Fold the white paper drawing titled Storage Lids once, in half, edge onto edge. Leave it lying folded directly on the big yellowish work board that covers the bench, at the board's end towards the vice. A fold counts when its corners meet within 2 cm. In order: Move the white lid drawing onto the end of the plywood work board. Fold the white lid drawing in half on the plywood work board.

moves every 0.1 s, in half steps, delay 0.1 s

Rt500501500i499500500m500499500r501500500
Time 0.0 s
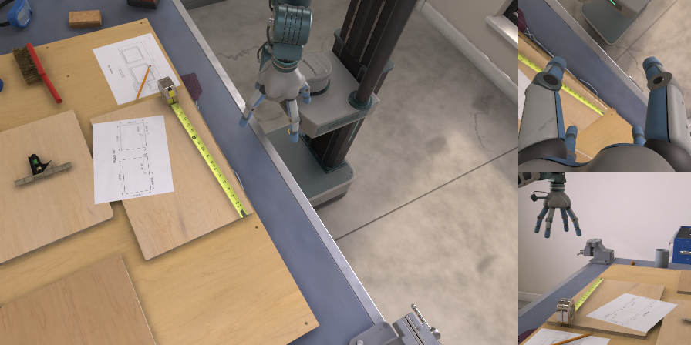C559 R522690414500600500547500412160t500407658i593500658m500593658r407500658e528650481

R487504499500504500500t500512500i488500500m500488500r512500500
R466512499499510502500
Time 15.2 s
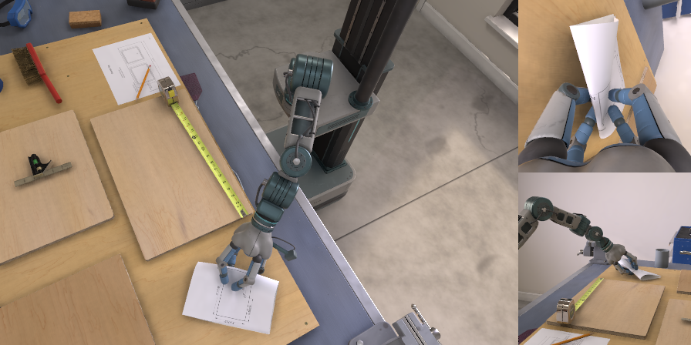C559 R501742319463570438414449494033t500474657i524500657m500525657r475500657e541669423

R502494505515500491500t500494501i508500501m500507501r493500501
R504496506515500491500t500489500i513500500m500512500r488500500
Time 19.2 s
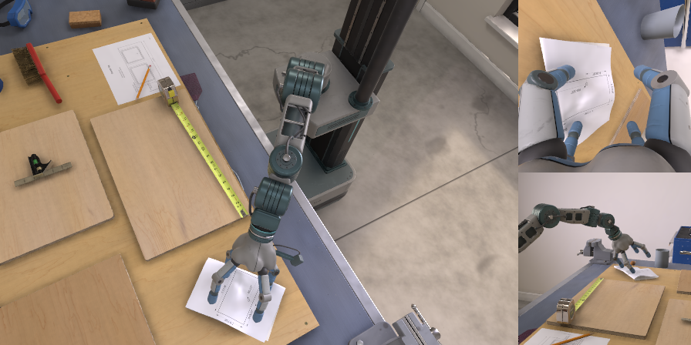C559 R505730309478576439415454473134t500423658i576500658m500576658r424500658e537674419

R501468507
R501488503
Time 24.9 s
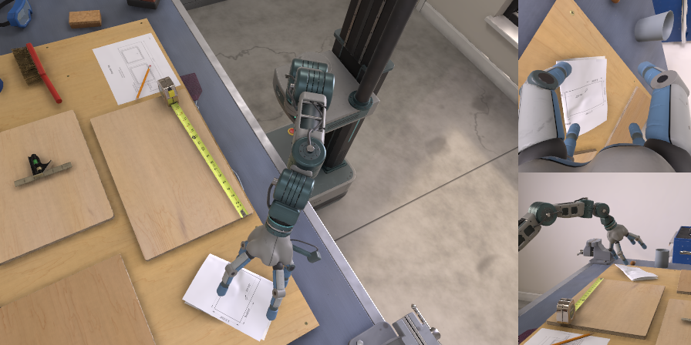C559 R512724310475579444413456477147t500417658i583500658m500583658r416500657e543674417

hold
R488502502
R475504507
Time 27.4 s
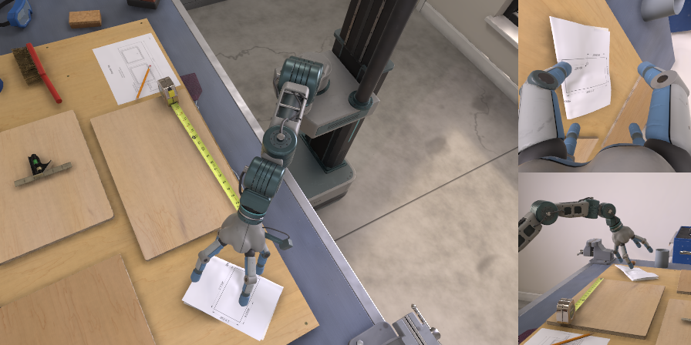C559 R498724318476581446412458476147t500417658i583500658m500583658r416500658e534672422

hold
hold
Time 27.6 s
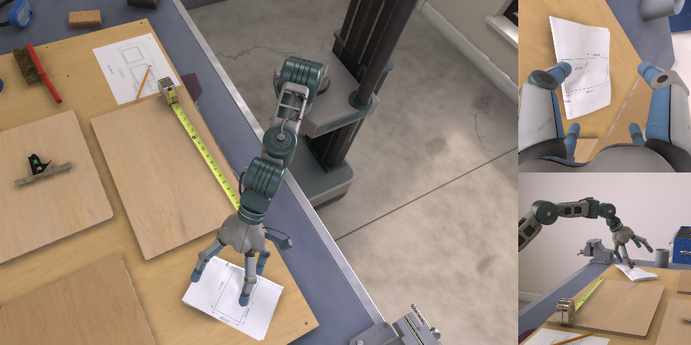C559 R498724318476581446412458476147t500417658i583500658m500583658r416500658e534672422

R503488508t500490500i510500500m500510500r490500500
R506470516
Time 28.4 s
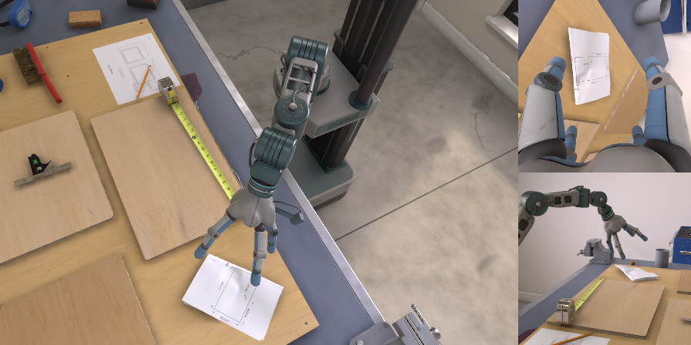C559 R502710328476581446412458477160t500407658i594500658m500593657r406500658e537663431

hold
hold
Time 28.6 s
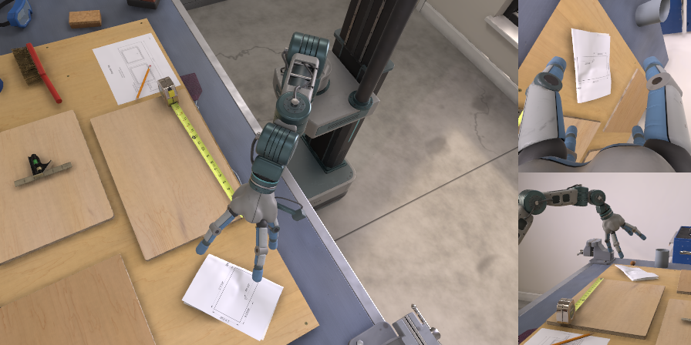C559 R503710329476581446412458476160t500407658i594500658m500594657r406500658e538661433

hold
hold
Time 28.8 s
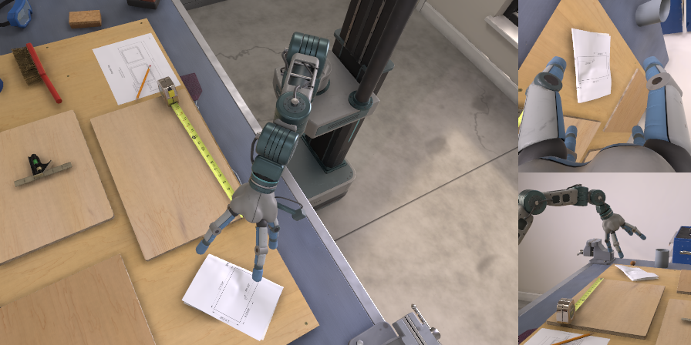C559 R503710329476581446412458476160t500407658i594500658m500594657r406500658e538661433

hold
hold
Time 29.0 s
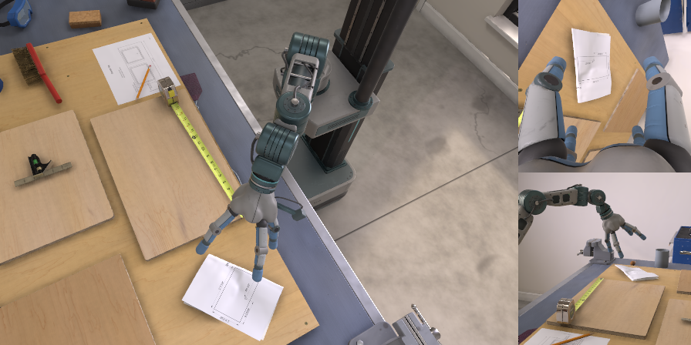C559 R503710329476581446412458476160t500407658i594500658m500594657r406500658e538661433

hold
hold
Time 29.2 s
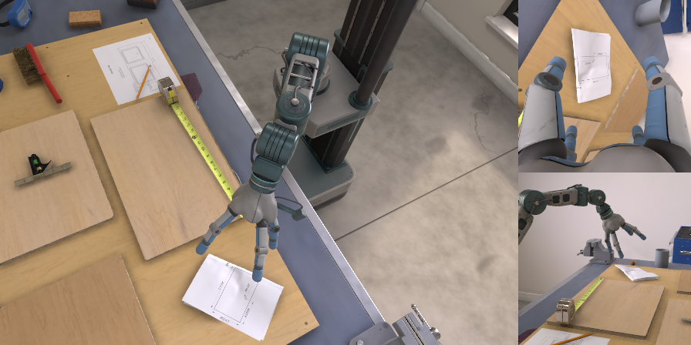C559 R503710329476581446412458476160t500407658i594500658m500594657r406500658e538661433

hold
hold
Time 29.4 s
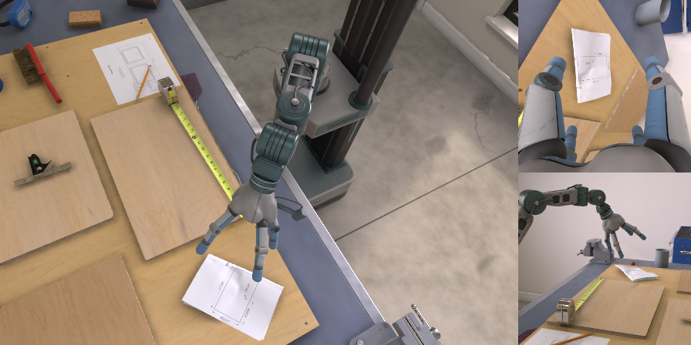C559 R503710329476581446412458476160t500407658i594500658m500594657r406500658e538661433

done
